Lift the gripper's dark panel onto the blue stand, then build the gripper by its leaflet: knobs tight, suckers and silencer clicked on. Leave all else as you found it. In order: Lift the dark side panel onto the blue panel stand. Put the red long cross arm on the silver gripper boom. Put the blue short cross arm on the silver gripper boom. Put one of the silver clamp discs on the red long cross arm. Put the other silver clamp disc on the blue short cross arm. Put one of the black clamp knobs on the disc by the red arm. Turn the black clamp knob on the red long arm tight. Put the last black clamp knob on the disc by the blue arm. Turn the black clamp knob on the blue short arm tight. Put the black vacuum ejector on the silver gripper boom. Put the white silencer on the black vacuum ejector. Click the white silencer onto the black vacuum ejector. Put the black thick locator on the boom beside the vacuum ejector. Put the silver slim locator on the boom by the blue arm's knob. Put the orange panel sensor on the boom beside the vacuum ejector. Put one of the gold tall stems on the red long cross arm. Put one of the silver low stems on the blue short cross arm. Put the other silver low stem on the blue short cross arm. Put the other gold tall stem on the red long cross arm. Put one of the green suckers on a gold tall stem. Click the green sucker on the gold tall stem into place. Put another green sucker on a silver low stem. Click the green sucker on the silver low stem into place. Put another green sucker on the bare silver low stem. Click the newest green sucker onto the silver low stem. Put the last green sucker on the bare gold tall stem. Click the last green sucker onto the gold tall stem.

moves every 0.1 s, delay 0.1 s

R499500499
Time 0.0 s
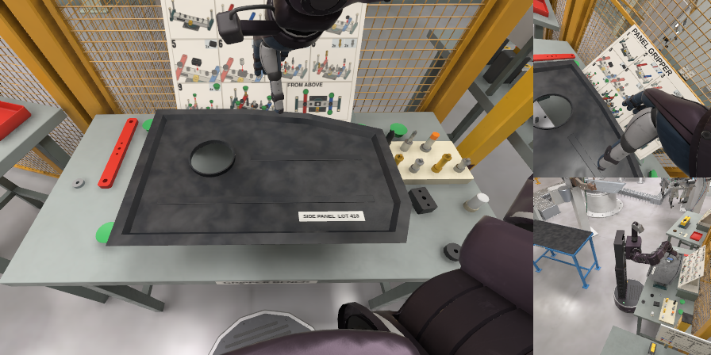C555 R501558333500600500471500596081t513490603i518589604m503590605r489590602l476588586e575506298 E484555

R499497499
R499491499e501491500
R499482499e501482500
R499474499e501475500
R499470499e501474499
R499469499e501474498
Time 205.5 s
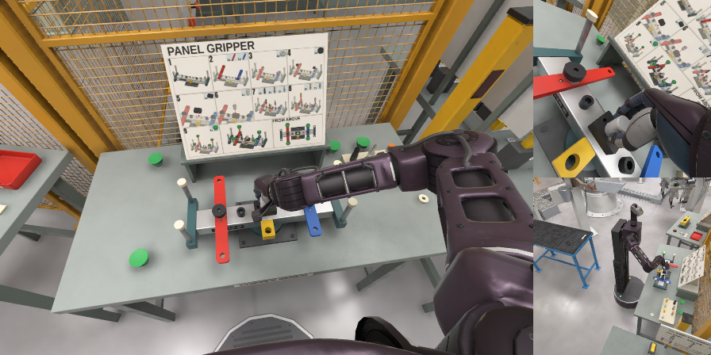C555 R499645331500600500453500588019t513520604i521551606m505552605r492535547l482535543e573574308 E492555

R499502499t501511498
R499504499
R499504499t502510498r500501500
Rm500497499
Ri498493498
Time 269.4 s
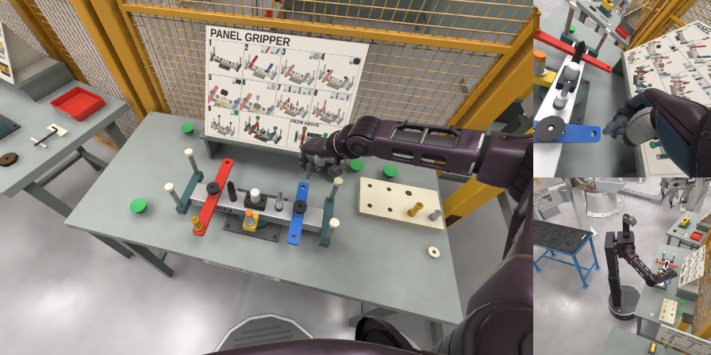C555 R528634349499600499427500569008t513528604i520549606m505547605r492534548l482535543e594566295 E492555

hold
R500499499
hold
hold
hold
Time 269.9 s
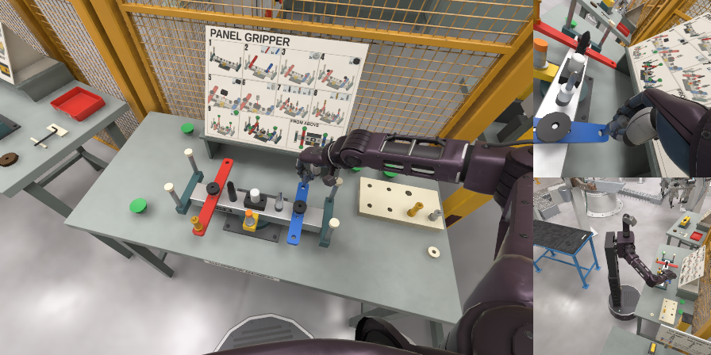C555 R528640349499600500428499569008t513527604i520549605m505546604r492535547l481535542e592569295 E492555

R499503498504500502500
R499507497507500504500
R500507496
R500503497502500502500
hold
Rm500497498r500501500
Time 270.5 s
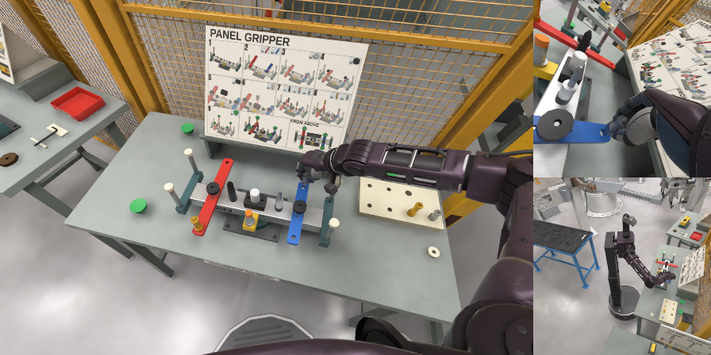C555 R528642348495600506428493569008t513527604i520549605m505546604r492535547l481535542e594571293 E492555

hold
hold
R498500499500500499500
R498501499
R498503499
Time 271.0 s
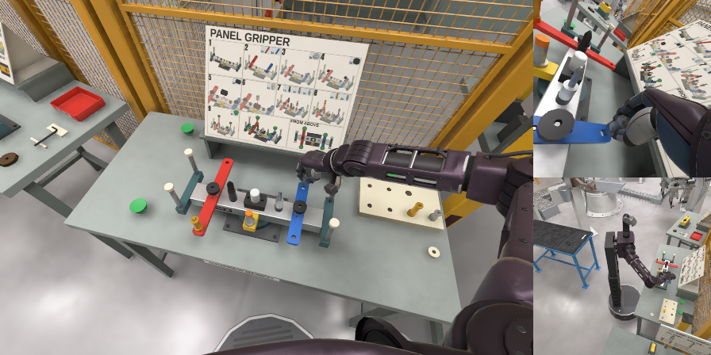C555 R528642348495600506428492569008t512527604i520549605m505547604r492536547l482535542e594571293 E492555

R499505499
hold
R499501499
hold
hold
R499504499t503512496i497490496m500497499
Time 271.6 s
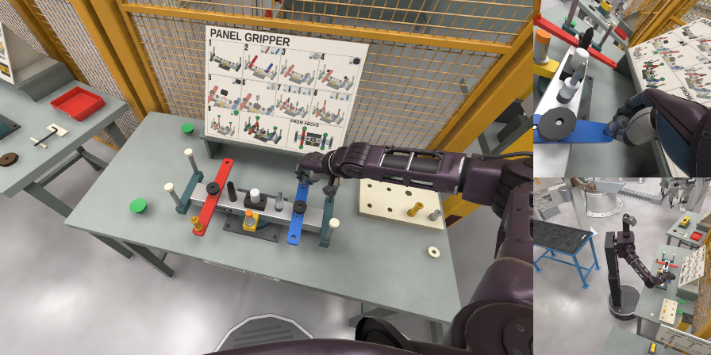C555 R527644348495600506428493569008t512527604i520549605m505547604r492536547l482535542e593572293 E492555

R499509499
R499511499
R499510499
R499506499
R499503499
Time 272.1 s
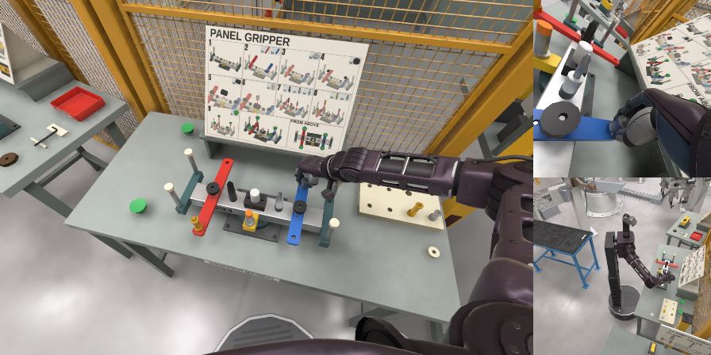C555 R527648348495600506428493569008t513527604i519549605m505547604r492536547l482535542e592574293 E492555

hold
hold
hold
hold
Re501510493
Re502518488
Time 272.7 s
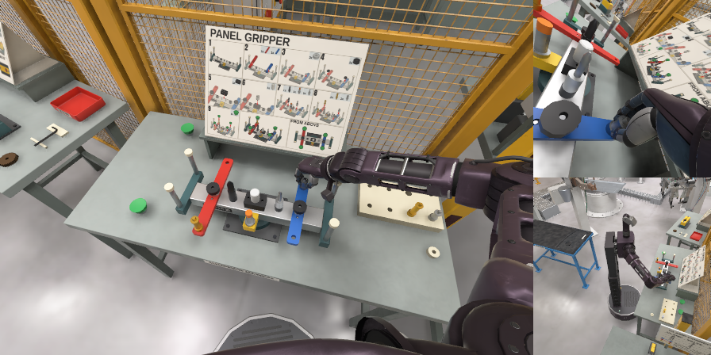C555 R527649348495600506428493569008t513527604i519549605m505547604r492536547l482535542e592575293 E492555

Re501523485
Re500523486
Rm501498500e498523486
Re497524485
Re495525485
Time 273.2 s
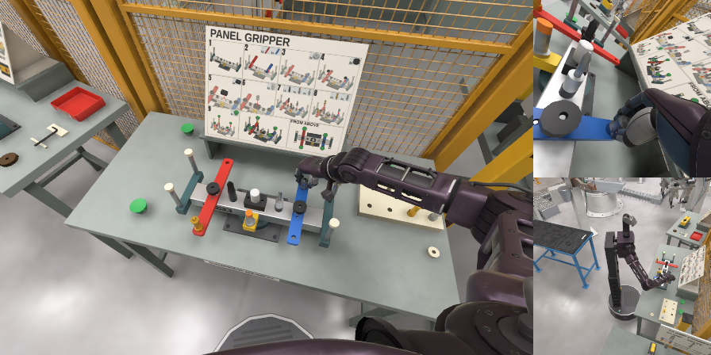C555 R527649348495600506428493569008t513527604i519549605m505547605r492536547l482535542e592585287 E492555

Re493526485
Re490527484
Re488527484
Re485527484
Re483527485
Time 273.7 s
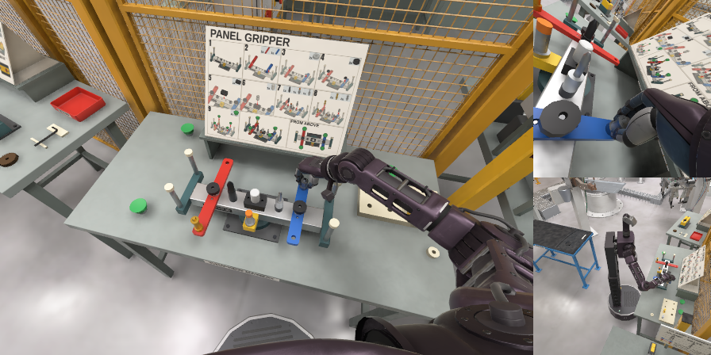C555 R527649348495600506428493569008t513527604i519549605m505547605r492536547l482535542e588597280 E492555

Re485521488
Rt501512496
hold
hold
Rt501506498i500495498m500499499
R498500499500501499500t501500500i500499500m500499500
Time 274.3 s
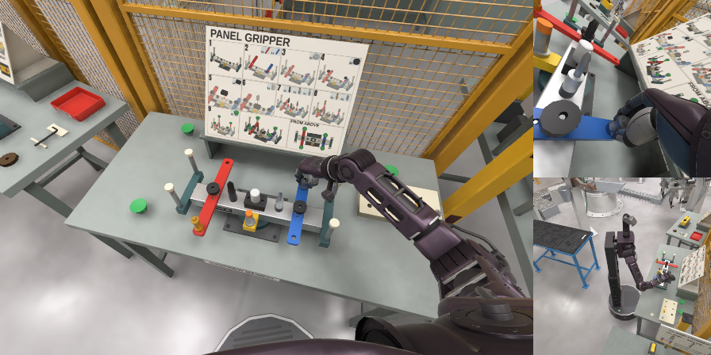C555 R528649348495600506428493569008t513527604i519549605m505547605r492536547l482535542e583605275 E492555

Rt500498500i500502500m500502500
R498496499t500496500i500504500m500504500
R499478499t500490500i499511499m500514500r500500501l500500501
R502458500t500489500i500512499m500517500r500497503l500499502
R514450504500501500500t500494500i500508500m500511500r500498505l501498505
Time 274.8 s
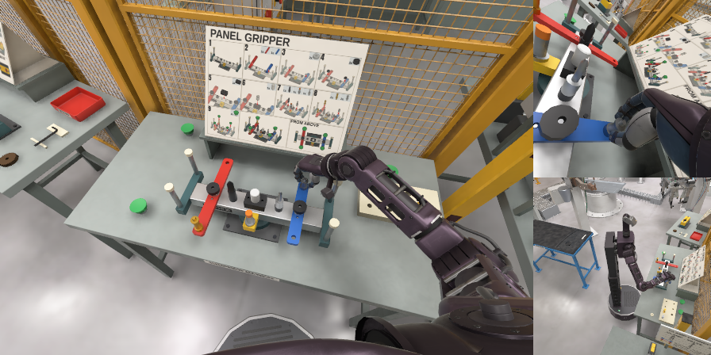C555 R527644348496600506428493569024t513520604i519557605m505556605r492536547l481535543e584605276 E492555

R528457507500503500500m500503500r500499503l501499503
R542472509499504500500r500500502
R550486509499505500500r500500502l500500501
R554496508499505499500
R555503505499506499500l500500501
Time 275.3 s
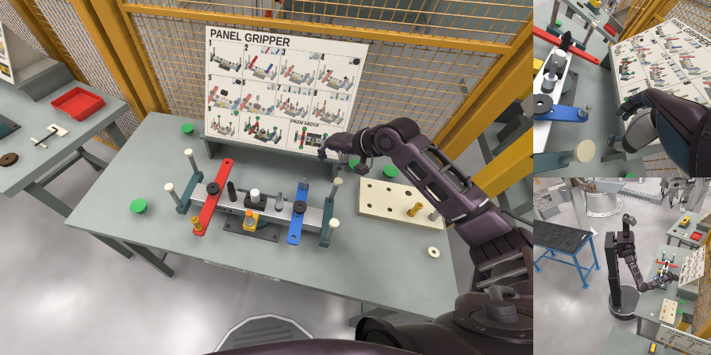C555 R545629352496600505433494574034t513516604i519562605m505562605r492534552l482533547e593594276 E492555

R555507502499506499500r500500502l500500501
R555509499499506499500l500500501
R556510495499506499500l500500501
R555511492499506499500r500500501l500500501
R554511489499506499500l500500501
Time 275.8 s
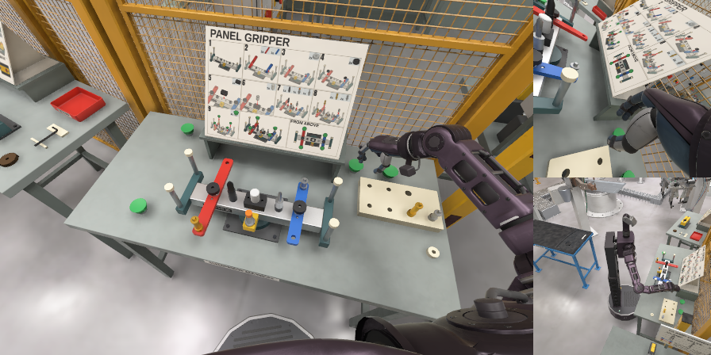C555 R570632353498600504439496579033t513516604i519562605m505562605r492534554l482533548e602587269 E492555

R553510486499506499500l501500502
R552509483499506499500
R552510480499506498500
R550511477499505498500
R549512474498505499500
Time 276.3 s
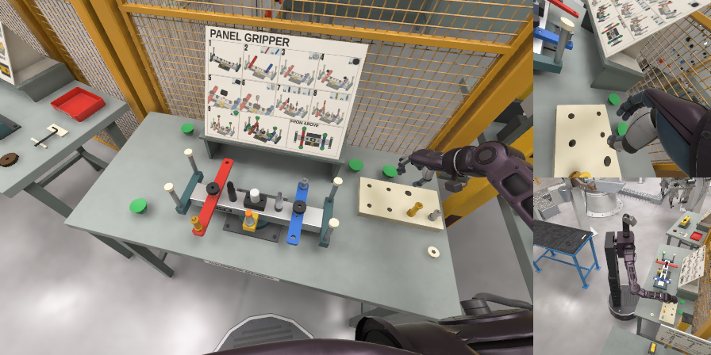C555 R599638345500600502448498586033t513516604i519562605m505562605r492534555l483533550e607582261 E492555

R547514472498505499500
R544518471499505499500
R534525476499504499500
R524530481499503499500
R511522490499502500500
